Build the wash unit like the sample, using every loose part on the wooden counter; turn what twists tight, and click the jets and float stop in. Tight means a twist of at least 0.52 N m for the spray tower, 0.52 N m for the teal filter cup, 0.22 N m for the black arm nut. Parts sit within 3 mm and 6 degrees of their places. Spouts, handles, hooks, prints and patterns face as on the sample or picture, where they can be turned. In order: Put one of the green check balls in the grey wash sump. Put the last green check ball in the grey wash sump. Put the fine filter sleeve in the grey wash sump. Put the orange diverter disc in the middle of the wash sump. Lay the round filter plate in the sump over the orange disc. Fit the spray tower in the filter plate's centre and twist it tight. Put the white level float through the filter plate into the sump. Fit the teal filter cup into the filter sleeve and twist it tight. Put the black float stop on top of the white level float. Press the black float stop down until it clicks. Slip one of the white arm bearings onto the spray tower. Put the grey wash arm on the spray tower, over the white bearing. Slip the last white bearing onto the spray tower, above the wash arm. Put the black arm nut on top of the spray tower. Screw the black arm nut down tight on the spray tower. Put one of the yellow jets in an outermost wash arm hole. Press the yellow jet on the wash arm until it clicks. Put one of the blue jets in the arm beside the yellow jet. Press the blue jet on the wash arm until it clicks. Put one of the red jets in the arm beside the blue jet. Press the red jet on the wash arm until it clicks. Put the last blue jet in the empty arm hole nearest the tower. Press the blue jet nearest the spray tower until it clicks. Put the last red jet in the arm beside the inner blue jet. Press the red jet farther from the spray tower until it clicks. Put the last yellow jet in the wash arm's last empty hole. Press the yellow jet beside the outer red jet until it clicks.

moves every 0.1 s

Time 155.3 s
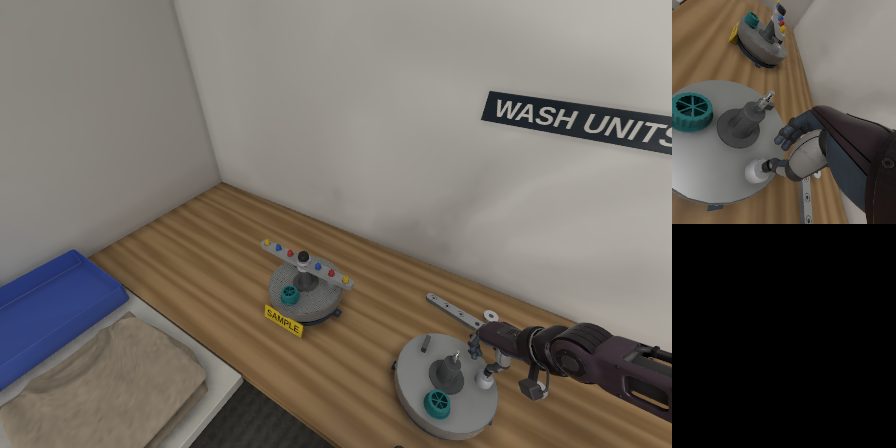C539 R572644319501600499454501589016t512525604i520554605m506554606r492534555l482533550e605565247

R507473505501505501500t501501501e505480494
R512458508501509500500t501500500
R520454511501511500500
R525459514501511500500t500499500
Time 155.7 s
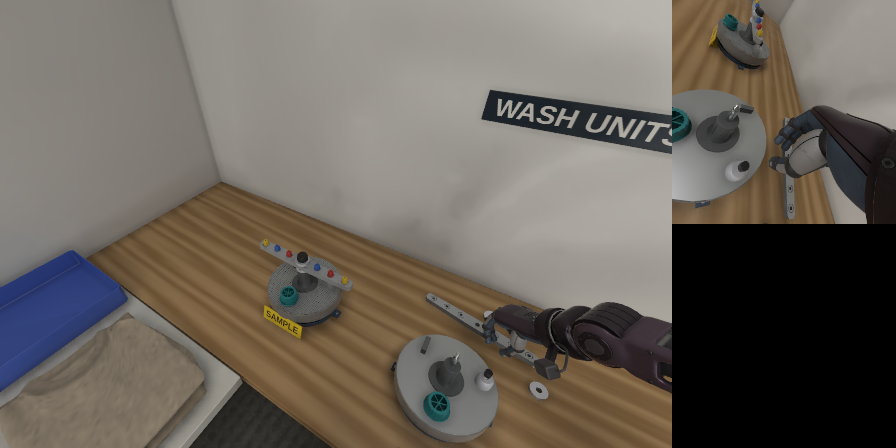C539 R577630321500600500463500593016t513525605i520554605m506554606r492534555l482533550e606557244

R525469515500509500500
R520479512500507500500
R510488507
R503495502
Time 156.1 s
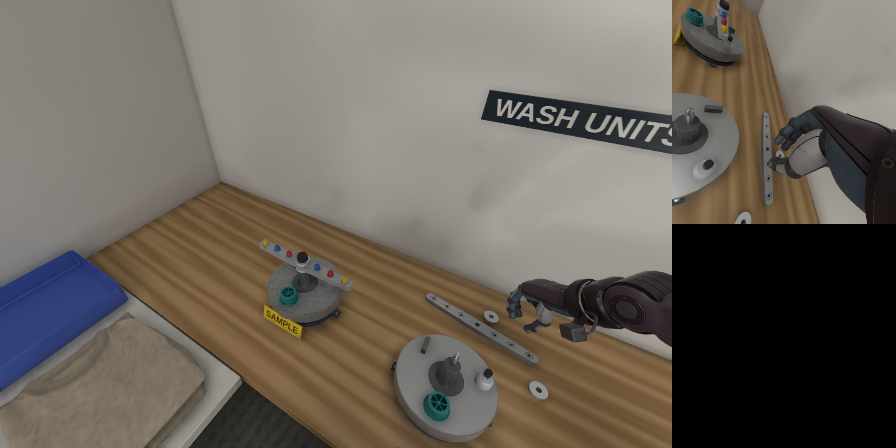C539 R585621326500600500473500596016t513525605i520554605m506554606r492534555l482533550e606553243

hold
hold
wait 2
B500499501
B503493510
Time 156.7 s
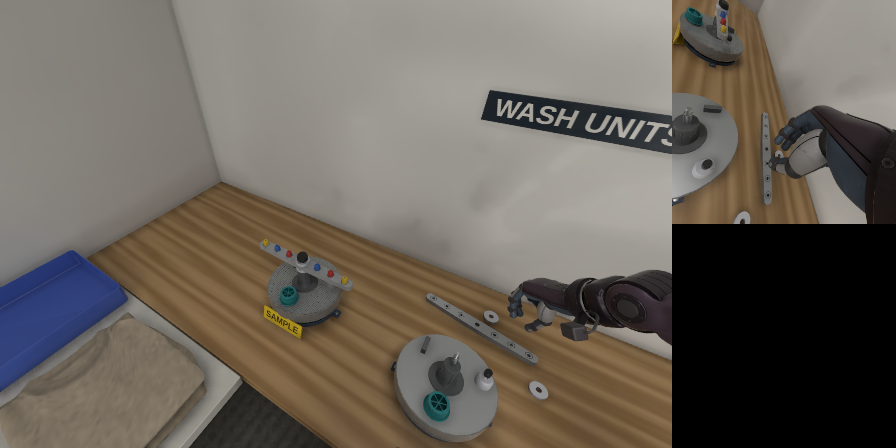C539 R586621326500600500473500596016t513525605i520554605m506554606r492534555l482533550e606553243

B507481527
B512469546
B515460559
B517458562
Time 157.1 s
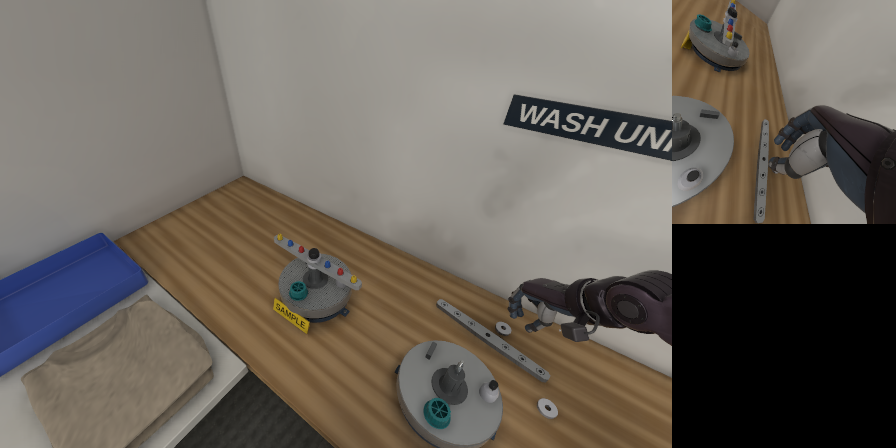C539 R586620326500600500473500596016t513525605i520554605m506554606r492534555l482533550e607553243

B516461557
B512469546
B507481528
hold
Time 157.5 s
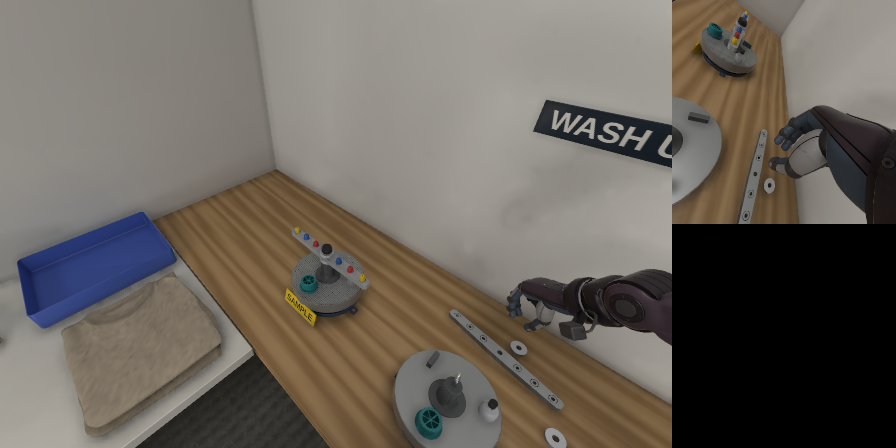C539 R585621326499600500473500596016t513525605i520554605m506554606r492534555l482533550e605553244

hold
hold
hold
hold
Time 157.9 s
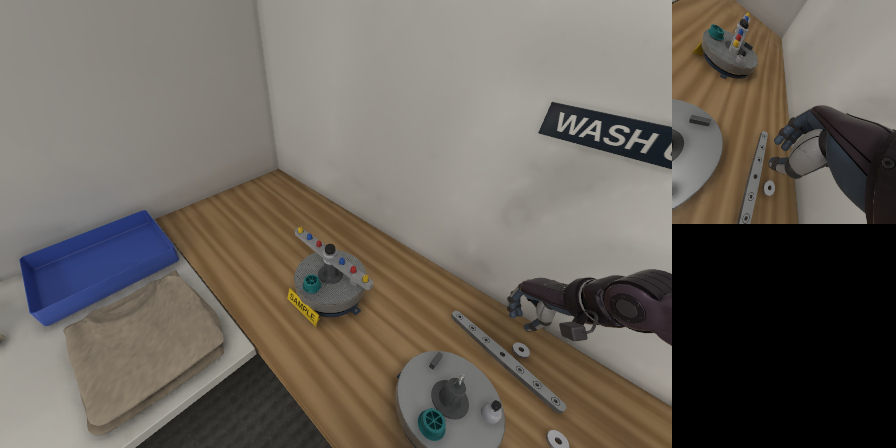C539 R586620326500600500473500596016t513525605i520554605m506554606r492534555l482533550e607553243

hold
hold
hold
hold
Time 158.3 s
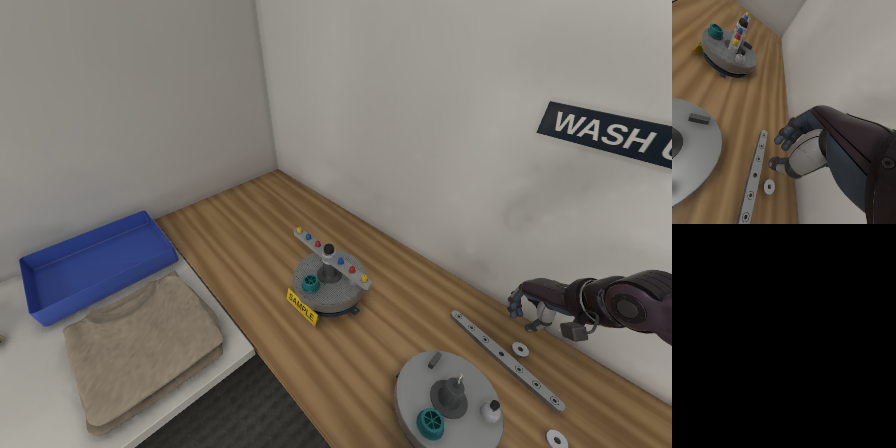C539 R585621326500600500473500596016t513525605i520554605m506554606r492534555l482533550e606553243

R499502500
R499508499e500509499
R499515499e500516499
R499521500e500523499
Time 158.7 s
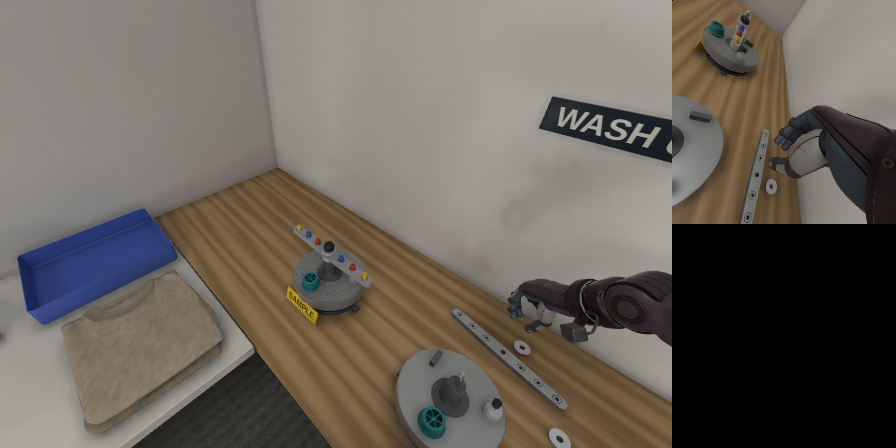C539 R586621326500600500473500596016t513525605i520554605m506554606r492534555l482533550e606553243

R499525500e500527500
R498530500e500529500
R499531499e500529500
R499528500e500527500
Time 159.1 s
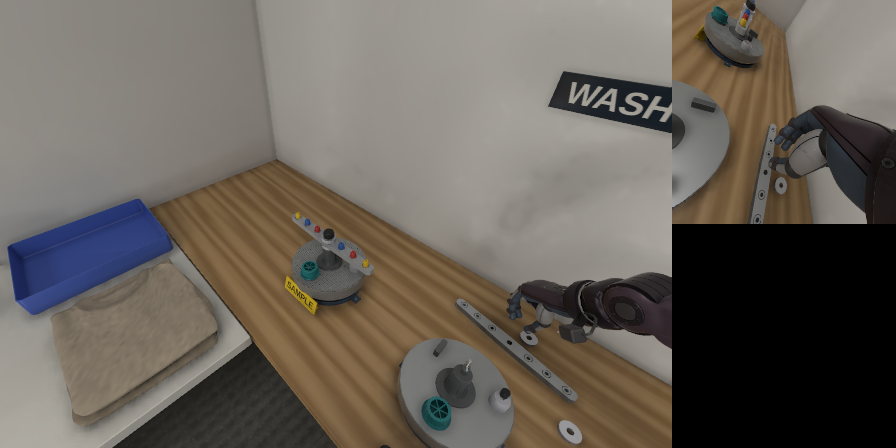C539 R585622326500600500473500596016t513525605i520554605m506554606r492534555l482533550e606555243

R499523500e500524500
R498522500e500523500
R498522499e500523499
R499523500e500524499
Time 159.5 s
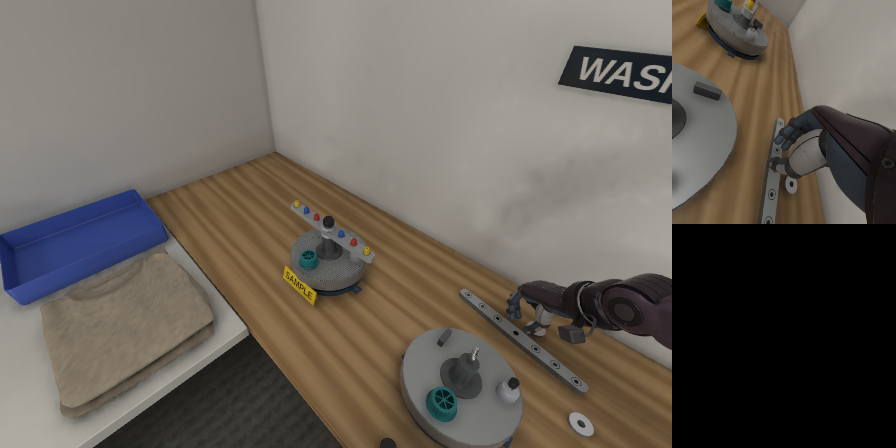C539 R585622326500600500473500596016t513525605i520554605m506554606r492534555l482533550e606554243

R499524500e500525499
R499523500e500524500
R499522499e500524499
R499519500e500521498
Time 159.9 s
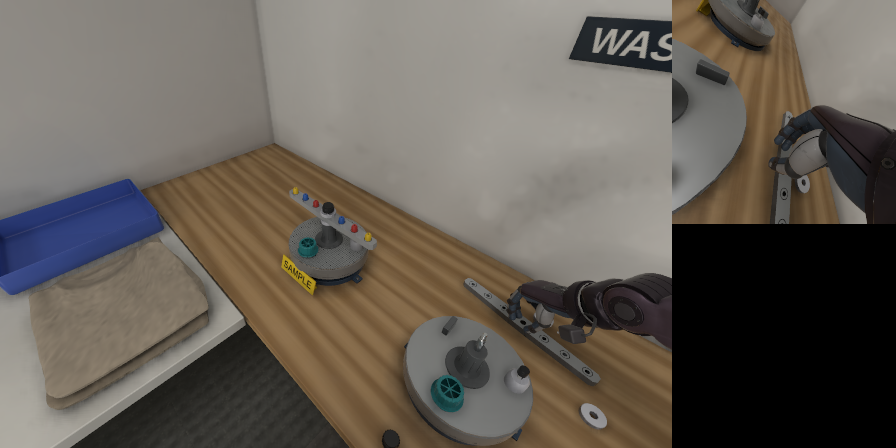C539 R586622326500600500473500596016t513525605i520554605m506554606r492534555l482533550e606555243

R499514500e500517498
R498507500e500510500
hold
hold
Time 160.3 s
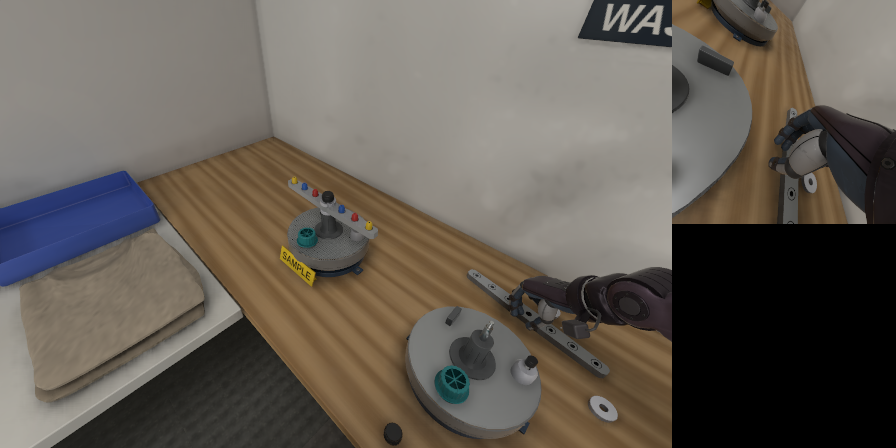C539 R585620326500600500473500596016t513525605i520554605m506554606r492534555l482533550e606552243

R499501499
hold
hold
R511498507500505500500t500493500i500506500m500507500
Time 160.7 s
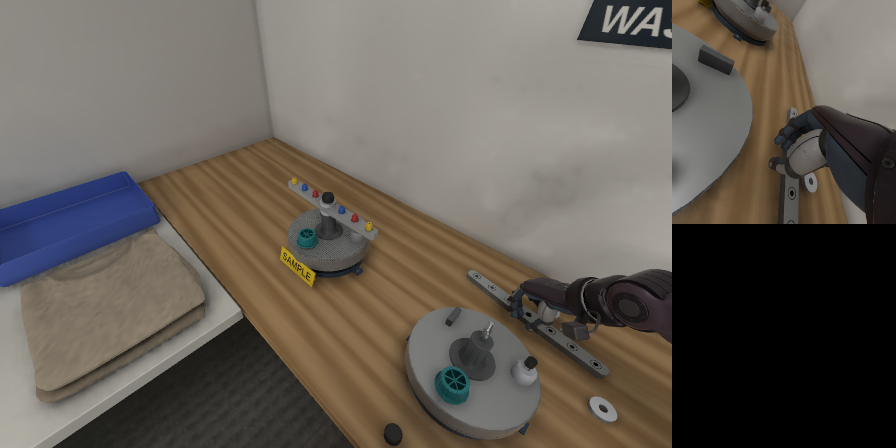C539 R586620326500600500473500596016t513525605i520554605m506554606r492534555l482533550e606553243

R524497514500510500500t500484500i500516500m500516500
R536496521500515500500
R542497525500517500500
R543500525501519499500
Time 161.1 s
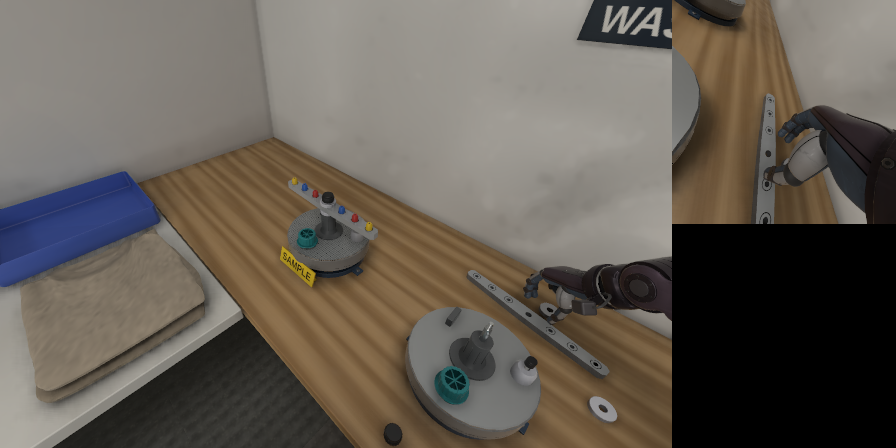C539 R599619333499600500491500600046t513510605i520569605m506569606r492534555l482533550e604555247

R539506522501518499500
R526514515501514499500e489511516
R511519507500508499500e491509512
R503514502500504499500
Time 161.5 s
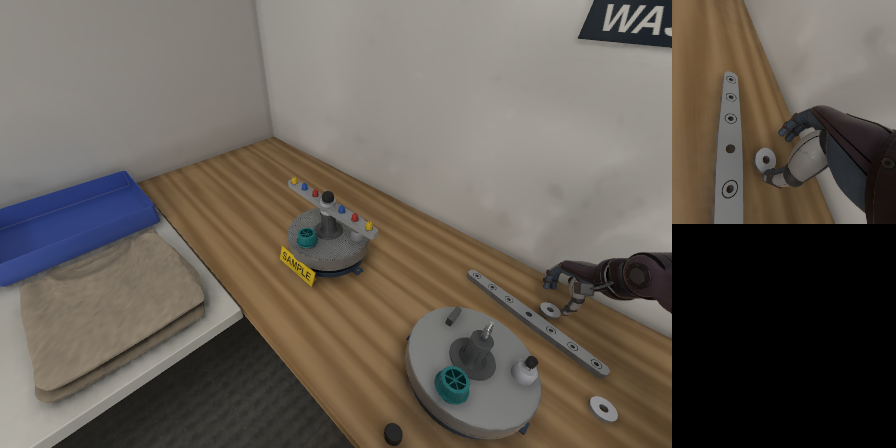C539 R610624339499600500510500599048t513509605i520570605m506570606r492534555l482533550e600560253

hold
hold
hold
hold
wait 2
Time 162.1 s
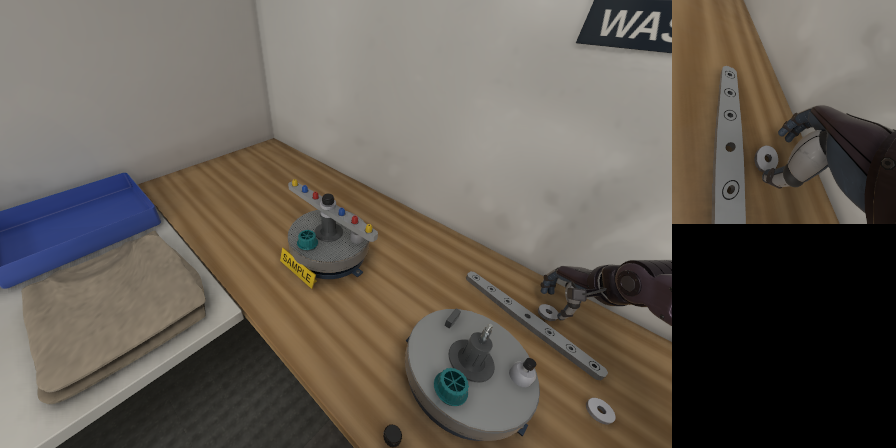C539 R611627340500600500512500599048t513509605i520570605m506570606r492534555l482533550e600561254

R498507499
R498515499
R498518500
R499515500t500506500i500495500m499495500
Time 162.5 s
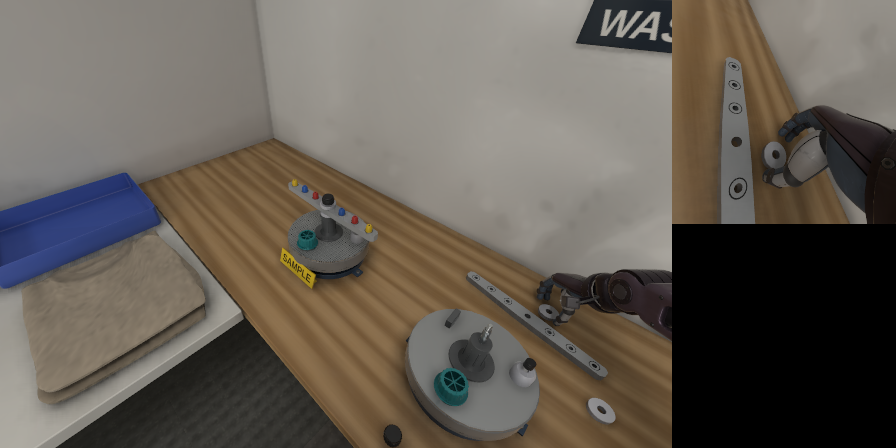C539 R610632340500600500512500599048t513509605i520570605m506570606r492534555l482533550e599565254

R499509500
Ri500495500m500495500
Rt500505500i500495500m500495500
Ri500495500m500495500
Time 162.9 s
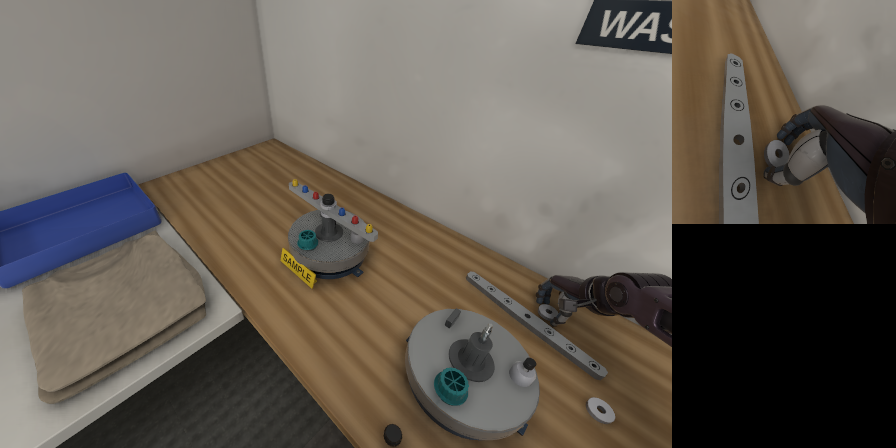C539 R611633340500600500512500599039t513512605i520563605m505564605r492534555l482533550e598566255

Ri500495500m500495500
Rt500505500i500495500m500495500
R499502500i500495500m500495500
Rt500506500i500495500m500494500
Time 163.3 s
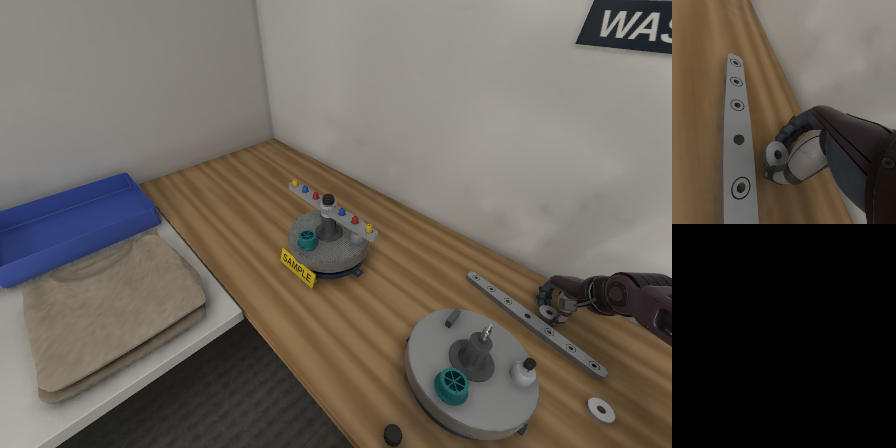C539 R611633340500600500512500599032t513513605i520557606m505558606r492534555l482533550e598566255

Rt500502500i500494500m500494500
Rt500504499i500499499m500499499
Rt500510498i499498499m500498498r500500499l500500499
Rt501514498i499497499m500497498r500500497l500500498
R499502499t501512498
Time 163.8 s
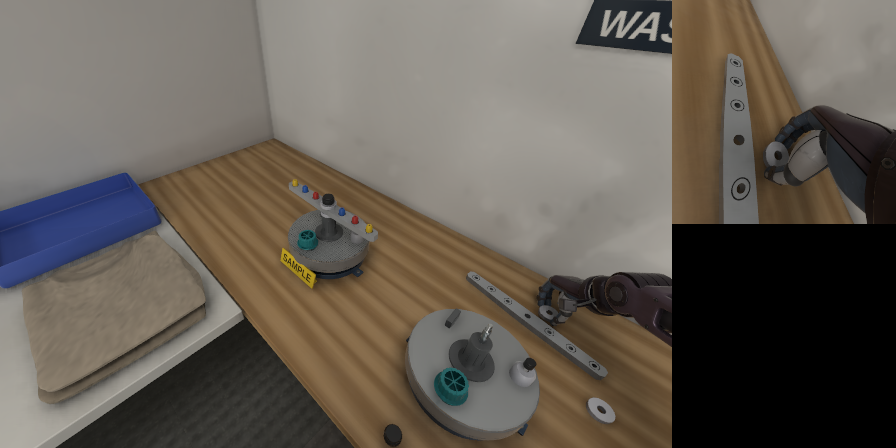C539 R611634340500600500512500599031t513513604i520556605m505557605r492534554l482533549e598566255

R498495499501501500500m500496499l500500498
R495483498501502500500i499495499r500500498l500500498
R488470494500503500500m500495499r500500498
R478462487500505500500r500500498l501501498
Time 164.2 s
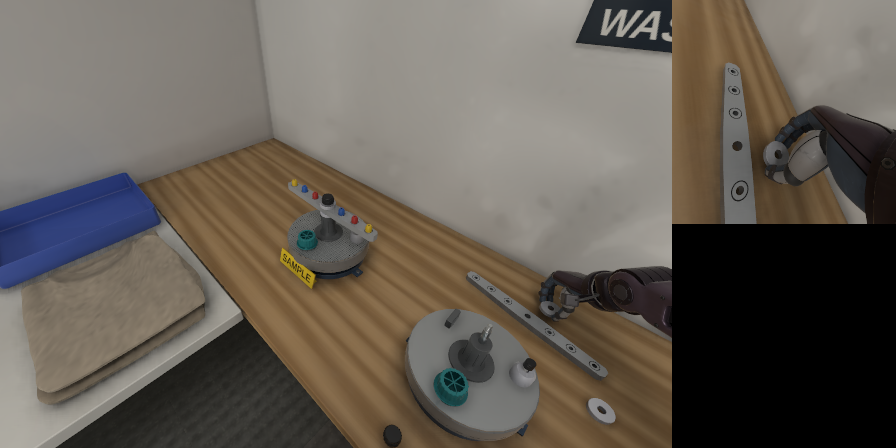C539 R609630339500600501513499599030t513514604i520557606m505558605r492534552l482533547e600561253

R469461481500506500500e508453486
R464465479500506500500r500500498l500501498e505458485
R462467478499506500500e503465485
R461469478499507500500e502473487
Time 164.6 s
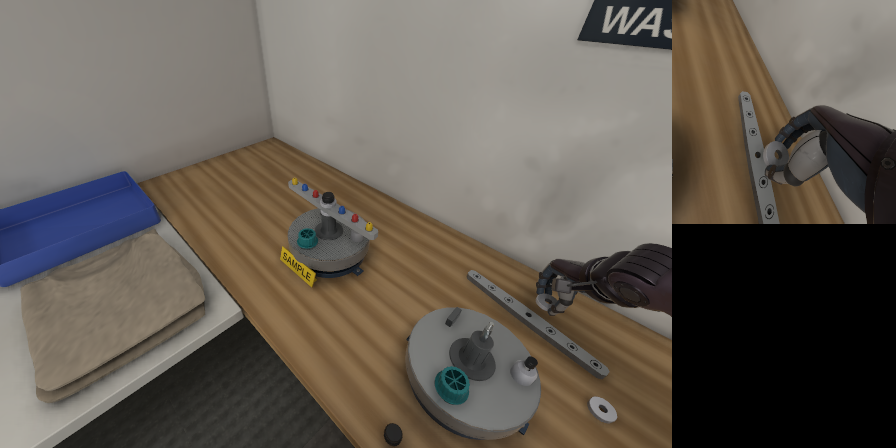C539 R598614332500600501521499598030t513514604i520557606m505557605r492534550l482534545e603543247

R460470478499506500500r500501498l500501499e500475489
R459470477499506500500e498476491
R459470477499506500500e496476493
R460470477499506500500e494476495
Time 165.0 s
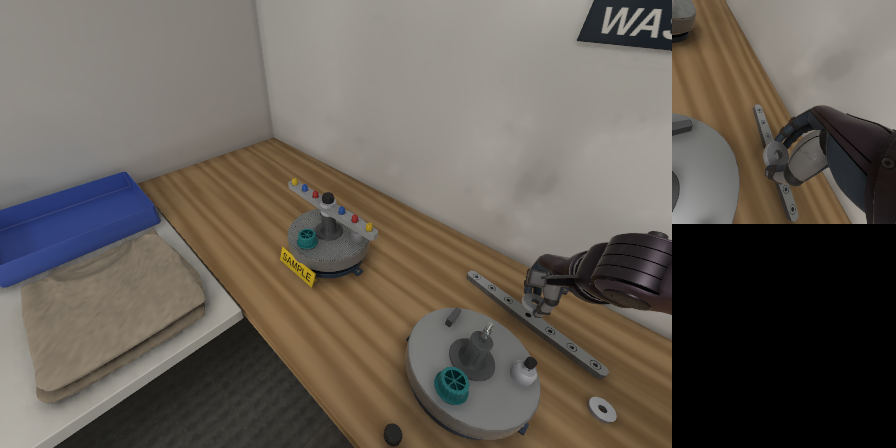C539 R582602323501600501530499596030t513514604i520557606m505557605r492534548l482535543e602533243

R460471478499506501500r499501499l500500499e491476498
R459471478499506501500
R459474478499507500500
R459477477499507500500
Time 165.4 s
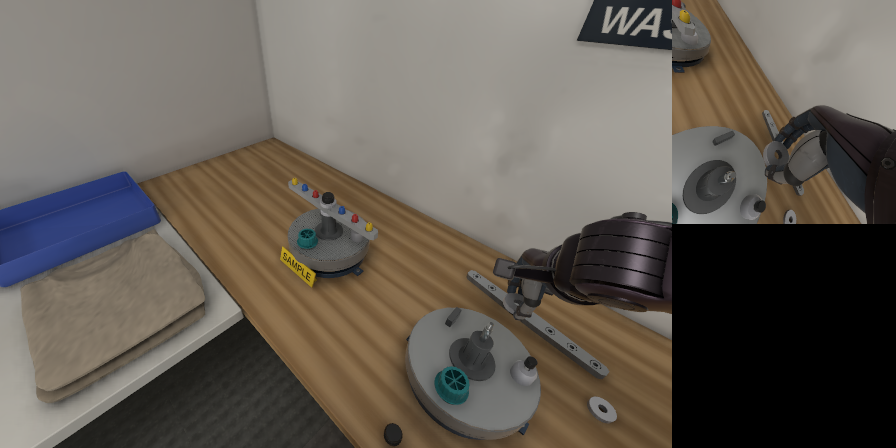C539 R565589313500600501539499592030t513514604i520557606m505557605r491535547l482535542e598524243

R467488482499506500500
R480504489499504500500
R492513496
hold
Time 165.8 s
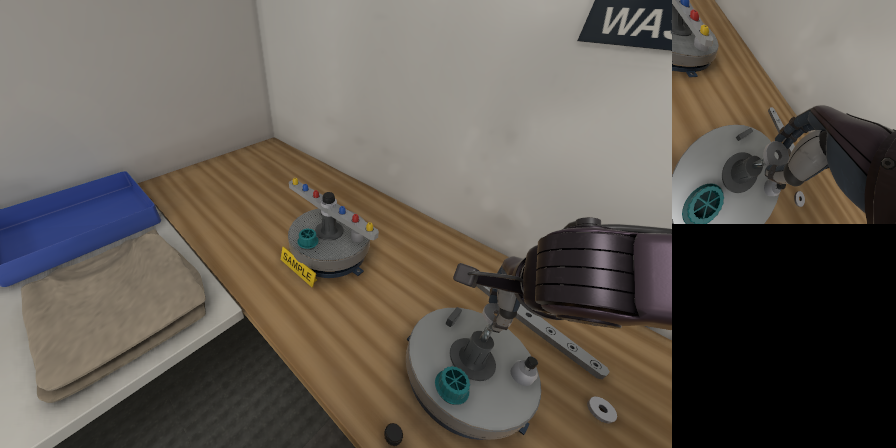C539 R556589308500600500545500589030t513514604i520557606m505557605r491535547l482535542e595521246

R499503500
hold
hold
hold
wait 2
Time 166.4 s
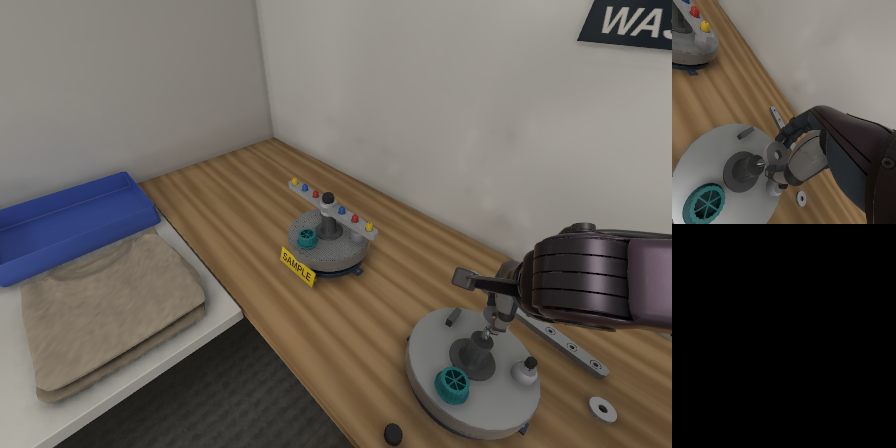C539 R556590308500600500545500589030t513514604i520557606m505557605r491535547l482535542e595522246

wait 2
R497500499
R496501498
R496503498
R497505499e498499502
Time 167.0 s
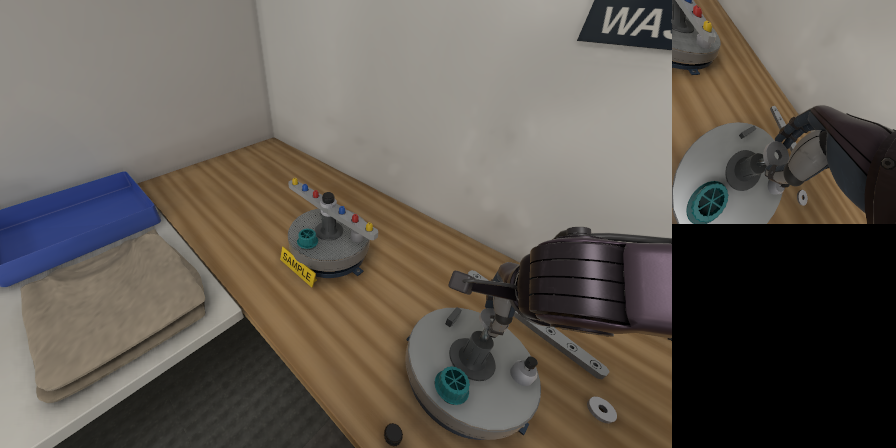C539 R555590307500600500545500589030t513514604i520557606m505557605r491535547l482535542e595522247

R498506499
R498505500
R498505500
R499505500
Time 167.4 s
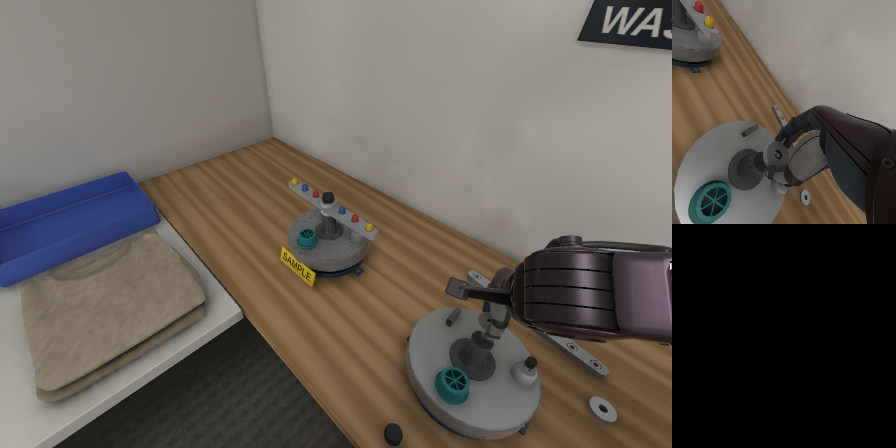C539 R555593307500600500545500589030t513514604i520557606m505557605r491535547l482535542e594522248

hold
R499502500
hold
R499501500
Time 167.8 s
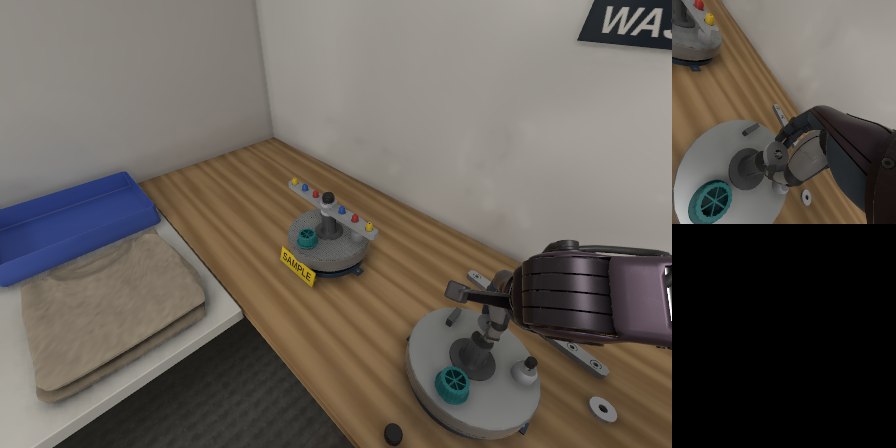C539 R555594307500600500545500589030t513514604i520557606m505557605r491535547l482535542e594523248

R499501500
R499502500
R499502500
R498503500
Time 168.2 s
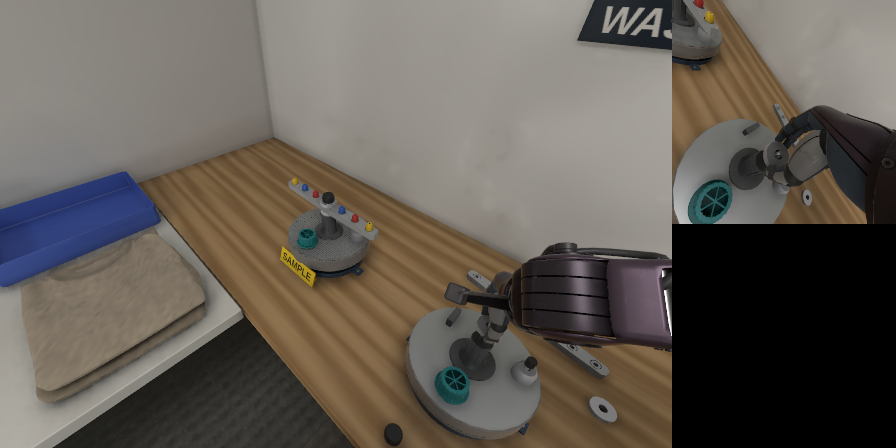C539 R555594307500600500545500589030t513514604i520557606m505557605r491535547l482535542e595524249

R498505500
R498506500
R499506500
R499506500
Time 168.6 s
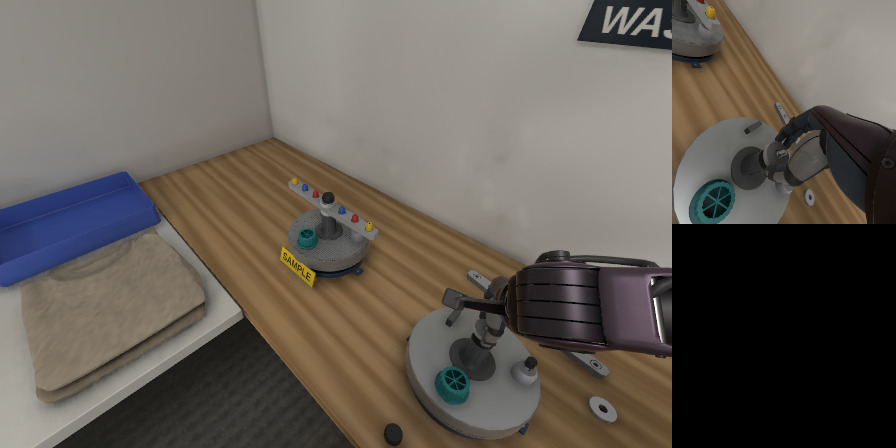C539 R555597307500600500545500589030t513514604i520557606m505557605r491535547l482535542e595525250

R499506500
R498505500
R498505499
R499506499
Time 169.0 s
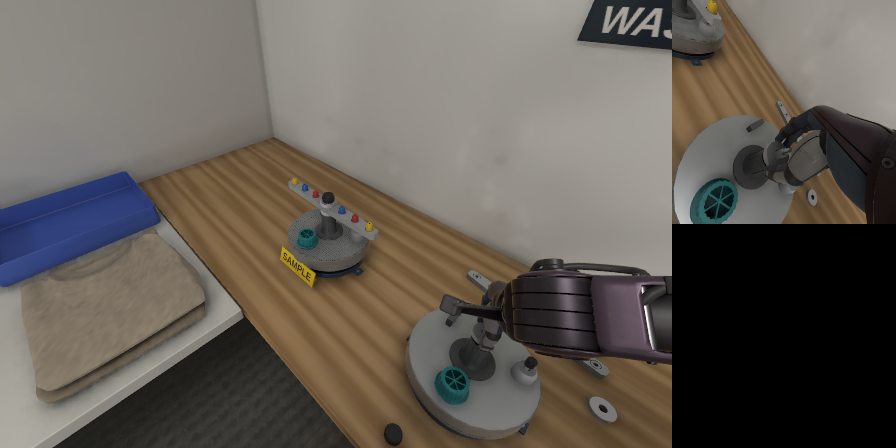C539 R555599307500600500545500589030t513514604i520557606m505557605r491535547l482535542e595527250

R499506500
R499506500
R498505500
hold
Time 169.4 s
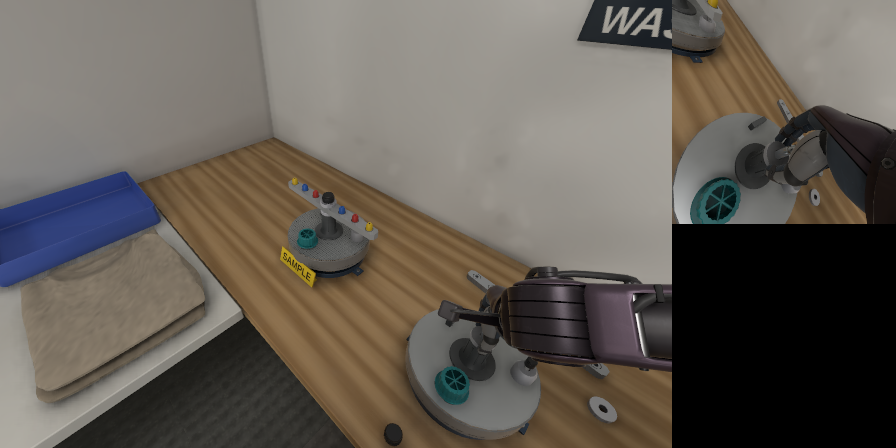C539 R555601307500600500545500589030t513514604i520556606m505557605r491535547l482535542e595528251

R499500500
hold
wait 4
Rt500509499m500495498r500501500
Rt500504500i500498499m500497499
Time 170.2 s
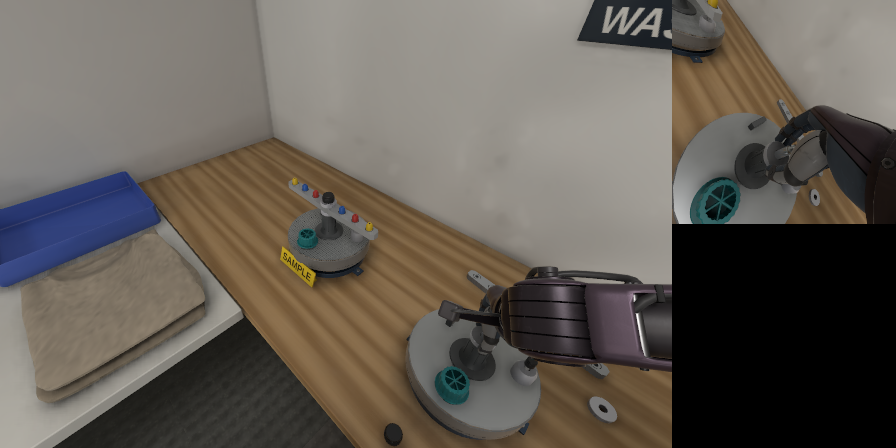C539 R555601307500600500545500589030t513514604i520556606m505557605r491535547l482535542e595528251

Rt500499500i500501500m500501500r500499500
Rt500498500i500503500m500503500r500499500
Rt500496500i500505500m500505500
Rt500494500i500511500m500510500r500500501l500499502
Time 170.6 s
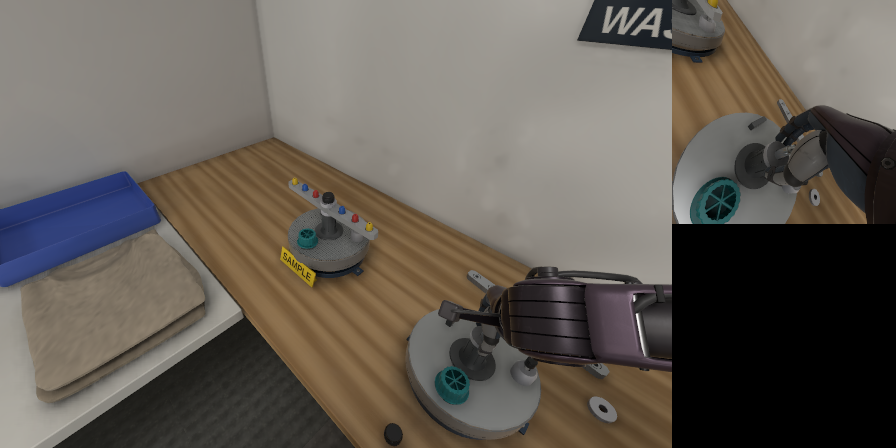C539 R555601307500600500545500589034t513512604i520558605m505559605r491535547l482535542e595528251

Rt500497500i500509500m500508500r500499505
Rt500501500i500506500r500499504l501498505
R498492500t500503500l500499503
R498480500500501500500r500501503
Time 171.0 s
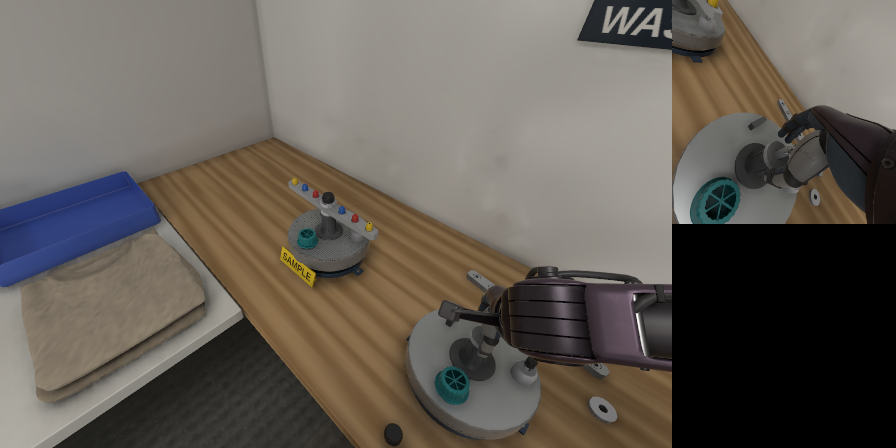C539 R555601307500600500545500589046t513509604i520567605m505567605r491534551l482534546e595528251

R500467501500504500500r500501503l500500501
R504457503500508500500l501500501e490468487
R513461510500511500500r500500502l501500501e487467488
R524476518500514499500l500500501e491482495
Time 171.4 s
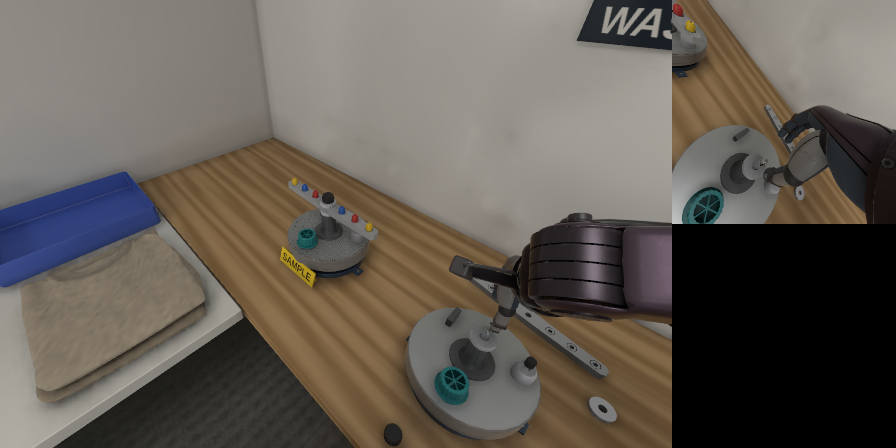C539 R557586309500600500553500585044t513511604i520568605m505568605r491535554l482533548e592517246

R533498524500514500500t500504500i500498500m500498500r500499501l500499502e499502503
R536518525500512500500t500509499i500496499m500496499r500500499l501500500
R535530524500510500500t500501500i500499500m500499500r500499501l500500501
R533534523501509499500l500500501
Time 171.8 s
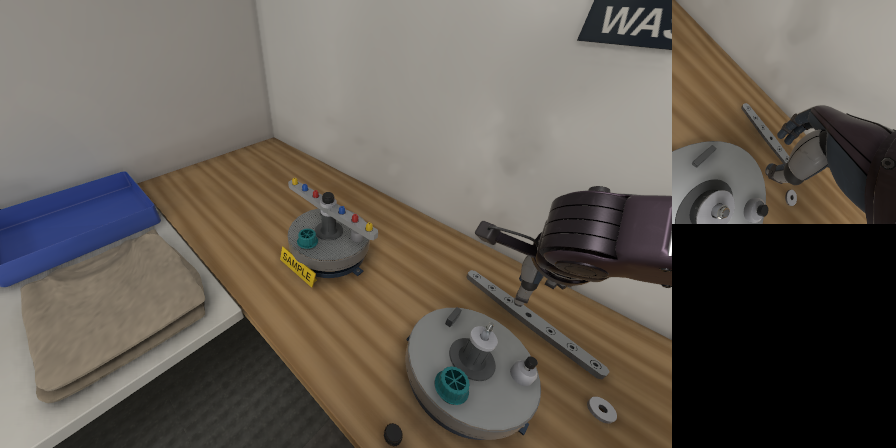C539 R571590318499600499567501574036t513516604i520565605m505565605r492534554l482533548e593521249

R533535523501509499500
R532535522501508499500
R532536523500508499500e499528517
R531536523500508499500e499532516
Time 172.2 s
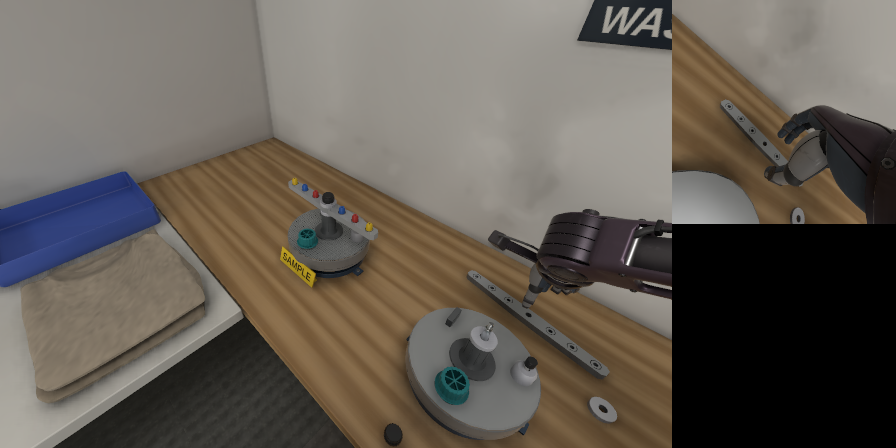C539 R585604328500600500575500566041t513513604i520566605m505566605r492533556l482533550e594533255

R530537522501508499500e500537514
R527538519501508500500
R520535513501507500500
R510530507501504499500
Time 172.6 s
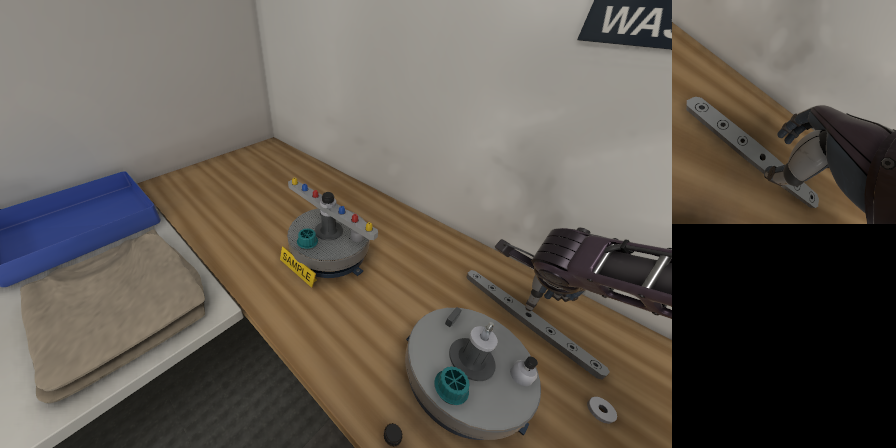C539 R596619335499600500582501557041t513513604i520566605m505566605r492533556l482533550e593547261

R502521502501502499500
hold
hold
hold
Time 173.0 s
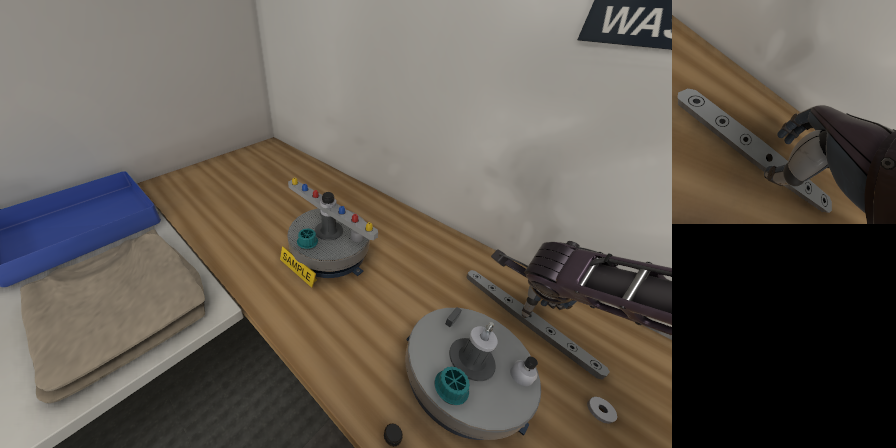C539 R597625336500600500583500556041t513513604i520566605m505566605r492533556l482533550e592551263

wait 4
R499508500
R499515500
R498519500
R498515500t500505500i500495500m500495500
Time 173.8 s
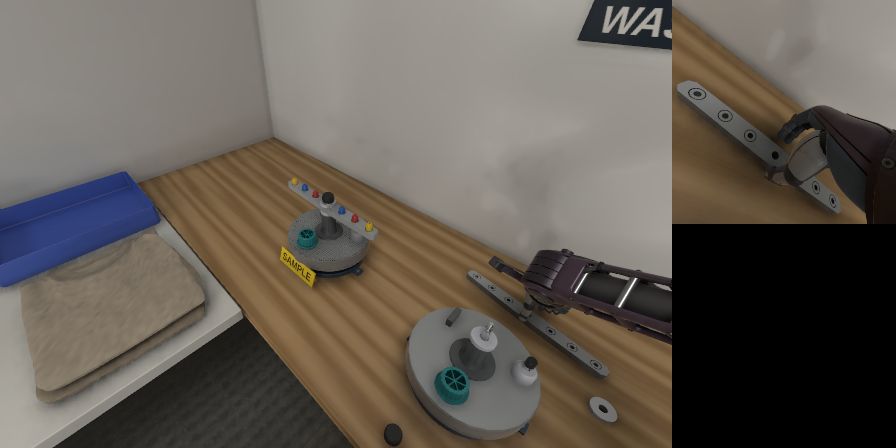C539 R597630336500600500583500556041t513513604i520566605m505566605r492533556l482533550e592554263

R498510500
Rt500505500i500495500m500495500
Rt500504500i500495500m500495500
R499499499t500504500i500495500m500495500
